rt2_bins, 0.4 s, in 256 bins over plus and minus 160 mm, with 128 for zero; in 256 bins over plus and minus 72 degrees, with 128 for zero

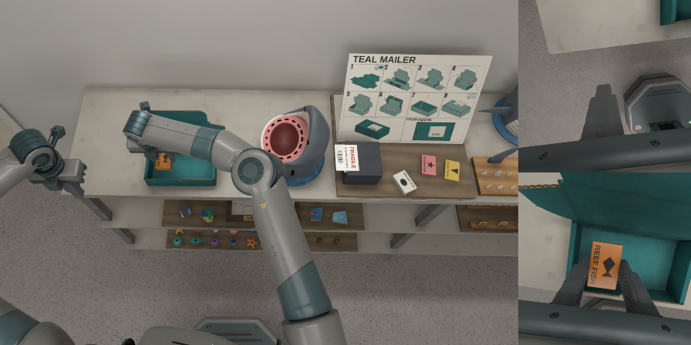R 675 186 89, 17 0 -98, 1 -100 0, 45. L 528 393 161, 0 -1 -100, 1 -100 1, 0. Base. Camera 96 -105 1230, 42 0 -91, 0 -100 0

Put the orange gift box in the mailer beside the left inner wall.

0 128 127 105 128 128 128 170 128 128 128 128 128 128 254 128 128 128
